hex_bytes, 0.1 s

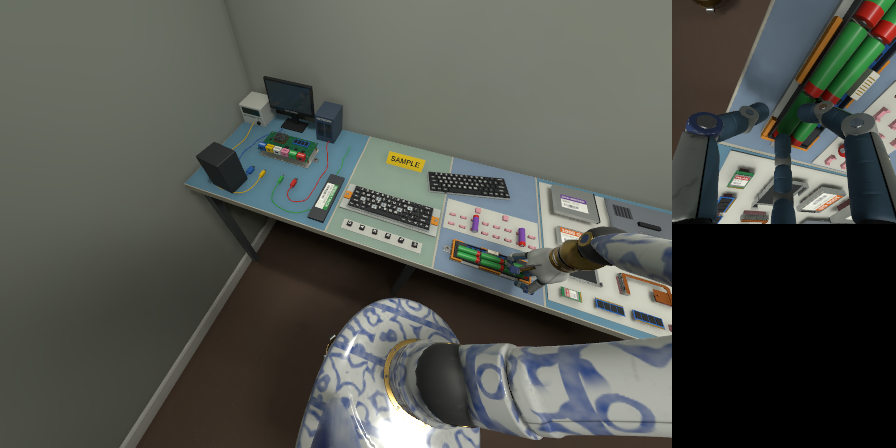R 526 653 239, 6 99 14, 36 -15 92, 32, tips 0 -25 147, 21 12 146, -20 10 146. Camera 691, 0 85 53, 100 0 0

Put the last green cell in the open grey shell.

81E81279A8008008008CF8007BA8008598358017A6835801
